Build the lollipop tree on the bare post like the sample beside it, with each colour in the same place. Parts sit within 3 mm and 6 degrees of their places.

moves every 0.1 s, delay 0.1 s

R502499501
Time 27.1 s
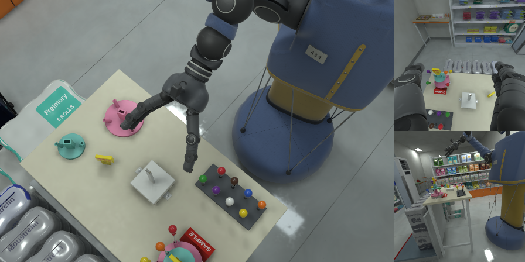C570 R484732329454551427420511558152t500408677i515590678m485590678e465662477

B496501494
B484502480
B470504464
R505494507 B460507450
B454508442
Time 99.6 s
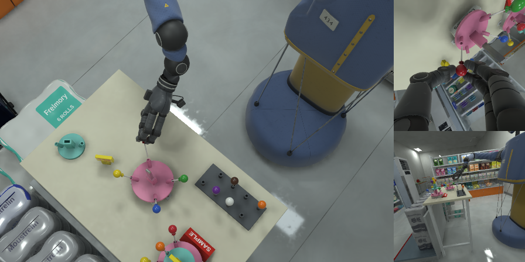C570 R463816363459565435527441424014t500482676i515519678m485519677e454725513

hold
hold
R502502499
R503505497
R503507495
R503508494500500501500
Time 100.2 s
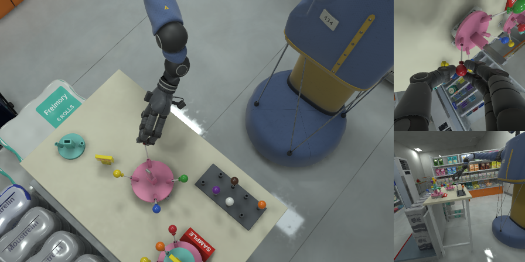C570 R464818361459565436527441424014t500482676i515519678m485519677e453726511

R503508494
R503507494
R503506495
R503505495
R502504496
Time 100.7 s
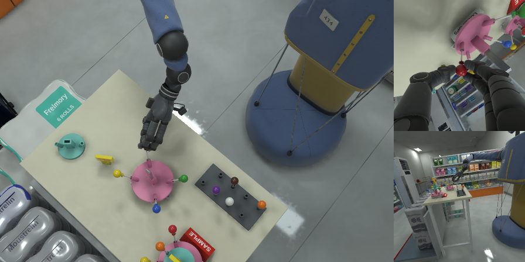C570 R465823358459565436528442424014t500482676i515519678m485519677e452727506

R502503497
hold
R502500499t500521491i500481493m500484494
Rt500523489i500479491m500482493
Rt500526487i500477490m500480491
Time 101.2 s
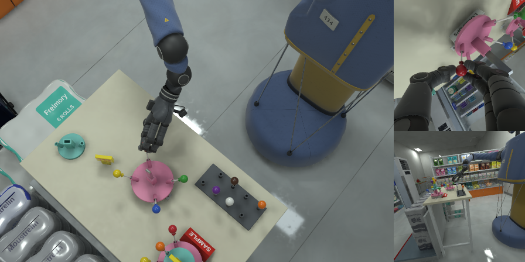C570 R465824358459564435528441424015t500481676i515519678m485519677e452728505

Rt500521491i500481493m500484494
Rt500507497i500494498m500494498
Rt500499500i500501500m500501500
Rt500498500i500502500m500502500
Rt500497500i500503500m500503500
Rt500496500i500504500m500504500
Rt500491500i500507500m500508500
Rt500493500i500505500m500505500
hold
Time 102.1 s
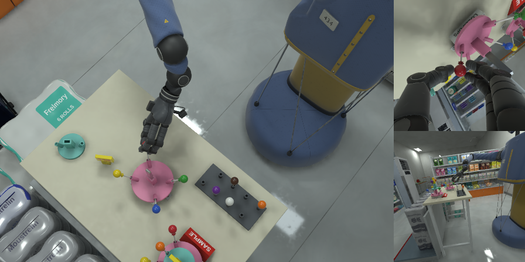C570 R465824357459564436528441424029t500474676i515525678m485525677e452728505

Rt500499500
R502497501m500500501
R504494504e501498505
R504491507501500500500e502494507
R496486512504502500500e504488505
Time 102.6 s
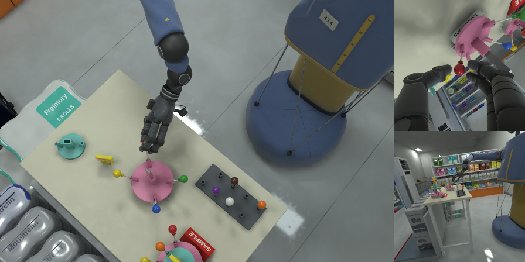C570 R465823359459565436528442424033t500471676i515527678m485527678e452727506

R485483515508504501500
R470487510513506502500
R456493503516508502500e504476470
R450498499517508502500e505477463
R449498499517508503500e502491462
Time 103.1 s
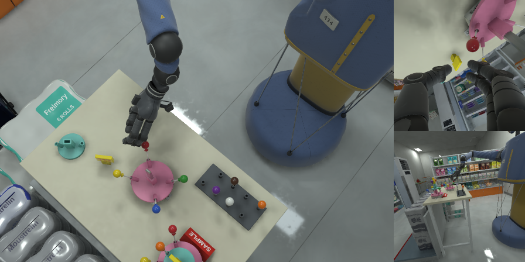C570 R446819363451576457521462410033t500471676i515527678m485527678e455714497

R449499501517509504500e499503461
R449500501517509503500e501501457
R450503499516508503500e504497453
R451505499515507503500e505500453
R456509499513506503500e504505458
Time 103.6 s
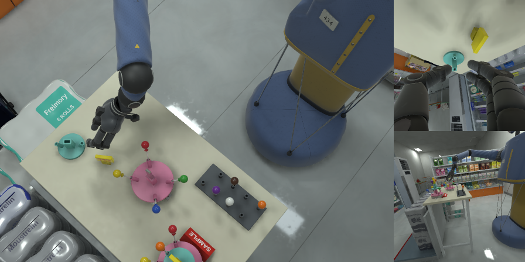C570 R420820363444581485510488401033t500471676i515527678m485527678e456714480

R464512500509505503500e503509466
R477511500505503502500
R488508500
R495504501
R499500501500500501500
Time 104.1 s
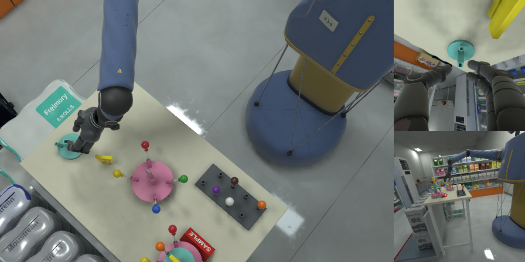C570 R406826363442581497504500400033t500471676i515527678m485527678e458716466

hold
hold
hold
R499502499
R497506498
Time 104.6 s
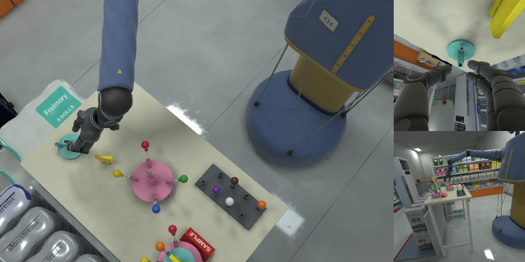C570 R405827363441581497504500400033t500471676i515527678m485527678e458717466

R493512498
R489517498
R487518498
R488516499
R491512500e498510496
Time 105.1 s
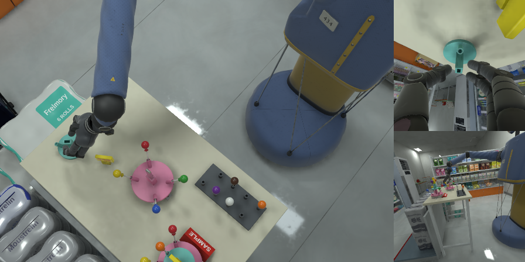C570 R399835362441581498504500400033t500471676i515527678m485527678e457722464

R495507500e499506497
R499502500
hold
hold
Rt500504500i500495500m500495500
Rt500505500m500494500
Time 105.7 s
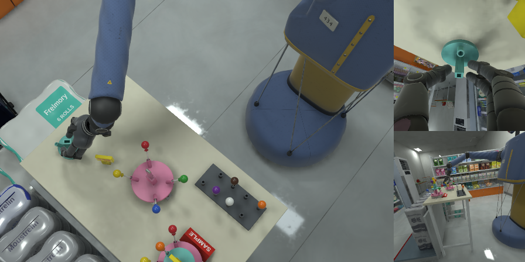C570 R397839362441581497504500400032t500472676i515527678m485526678e456724463

Ri500495500m500494500
Rt500505500i500495500m500494500
Rt500505500i500495500m500494500
Ri500495500m500494500
Rt500505500i500495500m500498500
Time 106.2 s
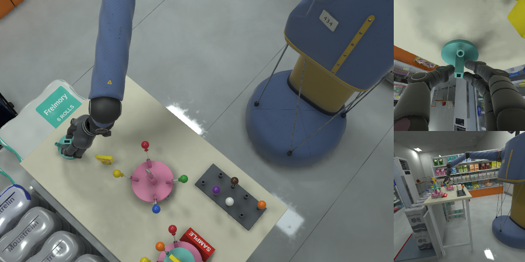C570 R397839362441581497504500400017t500479677i515519678m485518679e456724463

Rt500499500i500498500
Rt500511496i500492497m500490496
Rt500521490i500484493m500481492
R501497500t500530485i500478490m500476489
R502492500
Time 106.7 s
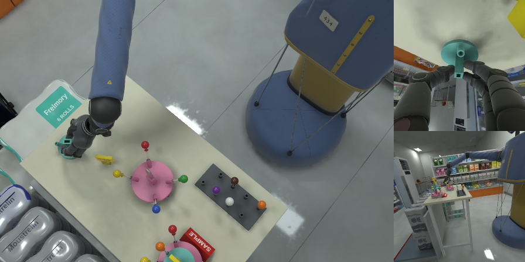C570 R397839362441581497504500400013t500481676i515517678m485516678e456724463

R503485500500498500500i500478490
R508475498500494500500m500476489
R514466495500488500500
R523463492500480500500e497491534
R529464490500473500500e494500544
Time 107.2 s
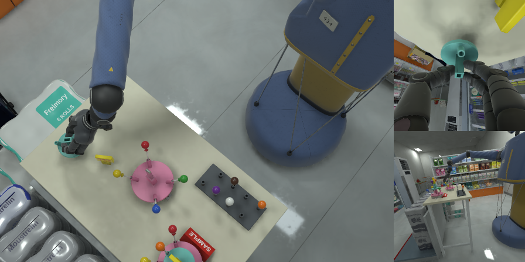C570 R401827360442581489518500402012t500482676i515517678m485516678e456719469

R531468489500470500500
R532471487500469500500
R533475486500469500500
R533476486499468500500e499502535
R533478487499468499500e500502531
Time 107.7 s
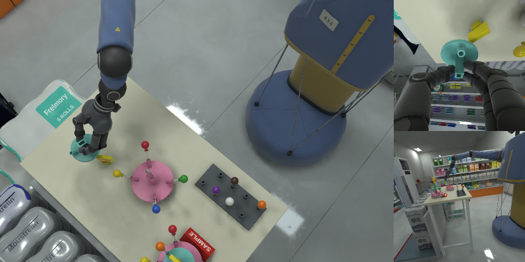C570 R420811352459580457572501431012t500482676i515517678m485516678e454717495

R533478487500468499500e500503525
R532479486500468499500e500504518
R532479485499468499500e500502512
R532479485499468499500e500501505
R532478485500468500500e500499498
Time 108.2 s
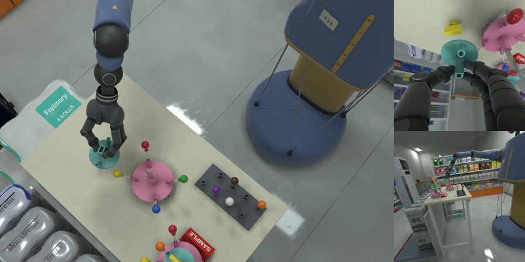C570 R437801345487581442597500478012t500482676i515517678m485516678e455717502

R532479485500468500500e501495490
R532479485500468499500e502492484
R532479484500468499500e503489477
R532481484500468499500
R532483484500469500500
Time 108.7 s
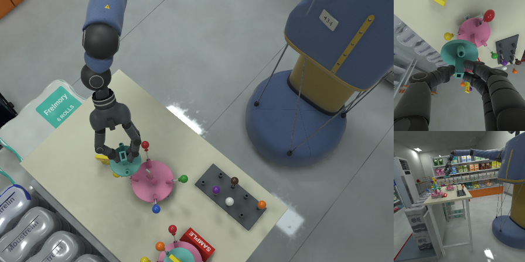C570 R455790337522581445593500537012t500482676i515517678m485516678e456711496

R531487485500471500500
R527494487500475500500
R521501490500480499500
R513507494500488499500
R506509498500495500500e501501488
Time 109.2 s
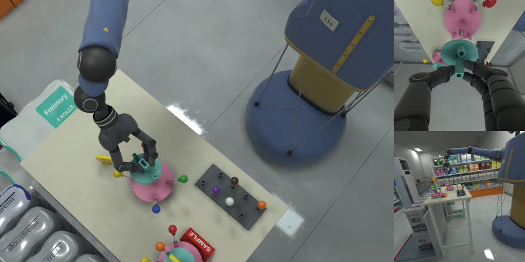C570 R469787331545580461566500575012t500482676i515517678m485516678e460705478

R503505500
R502500500
hold
hold
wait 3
R501502501501498499500
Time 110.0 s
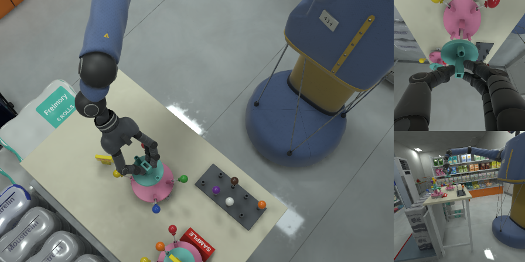C570 R469790331545580462564500576012t500482676i515517678m485516678e460705475

R500505501501496498500
R500508500501497499500
R501511501501498500500
R502513501
R502515500
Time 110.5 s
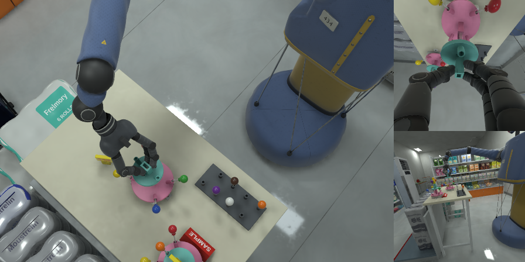C570 R469794331548580465561498579012t500482676i515517678m485516678e460706472

R502523500500500500500
R502532500
R502532500
R503526500
R503518500
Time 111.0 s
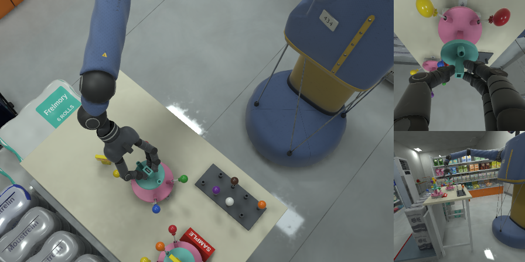C570 R469810331549580466561497579012t500482676i515517678m485516678e457715470

R503511500e499506495
R503504500
Rt500526487
hold
hold
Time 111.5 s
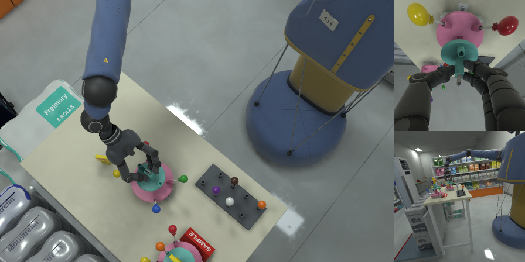C570 R469814331549580465561498579012t500482676i515517678m485516678e457715470

Rt500514495i500488496m500488496
Rt500501500i500499500m500499500
Rt500498500i500501500m500501500
Rt500497500i500503500m500503500
Rt500497500i500503500m500503500
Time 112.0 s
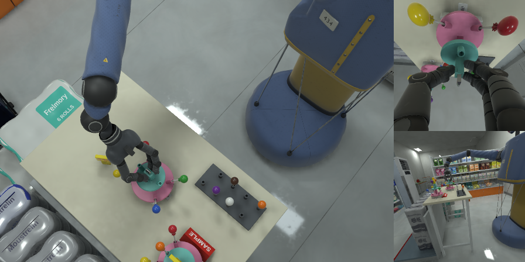C570 R469814331549580465561498579016t500479676i515518678m485518679e457716470

Rt500493500i500508500m500510500
Rt500493500m500508500
R501498501t500495500
hold
hold
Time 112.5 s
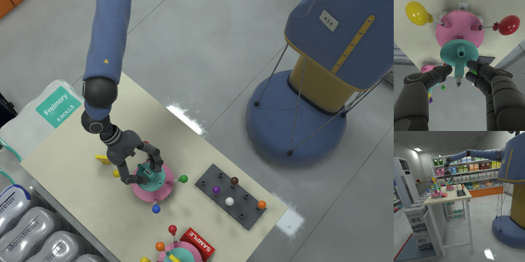C570 R469814331549580465561497579032t500472676i515526678m485527678e457716470

R500496501
R497491503
R495482507500501500500
R495471510500502500500
R507466509500506501500
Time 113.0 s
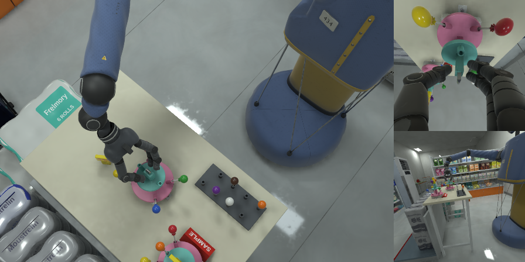C570 R467809333548580465562497579033t500472676i515527678m485527678e458713474

R529469504501510501500
R546478498501513501500e499497518
R552491494501514502500e499500510
R553503492501514501500e498505503
R552511492500513501500e498507497
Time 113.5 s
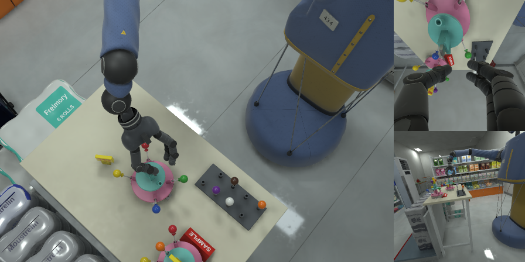C570 R486799333537582456577498563033t500472676i515527678m485527678e457711482

R551517492500513501500
R550521494500513501500
R546521494500512501500
R541520495500510501500e501505479
R532516495500507500500e502503481
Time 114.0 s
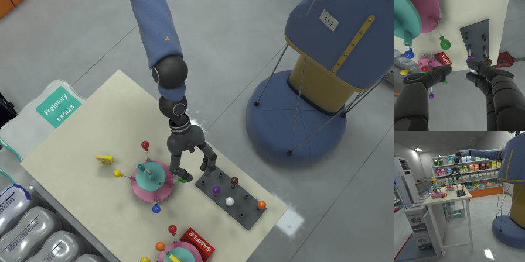C570 R509809330525583450590500544033t500472676i515527678m485527678e457713476

R521510497500505500500
R512505499
hold
R502500501500500500500
hold
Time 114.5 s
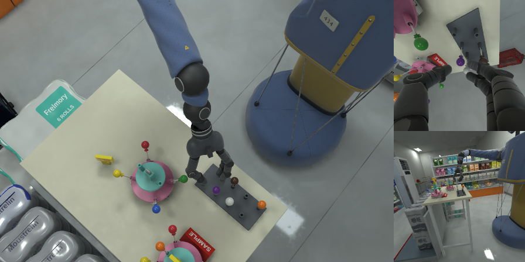C570 R519814329520583448593500536033t500472676i515527678m485527678e458714469

R502499500
hold
hold
hold
R502502498
R503506495
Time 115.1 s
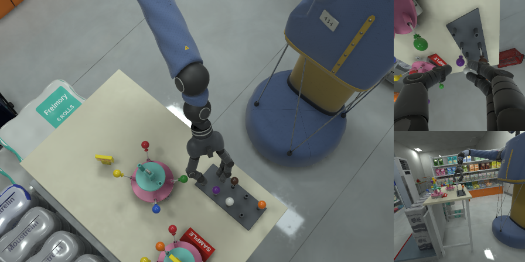C570 R519815329520583448593500536033t500472676i515527678m485527678e458714469

R505512491
R507516488
R506517488
R505516490
R504511493e501506489
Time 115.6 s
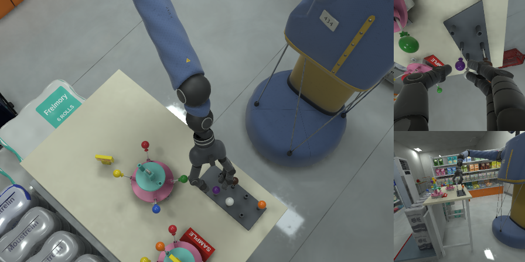C570 R522823323520583448593500537033t500472676i515527678m485527678e458719461

R504507495
R503502497
hold
hold
hold
Rt500504501i500495500m500494500
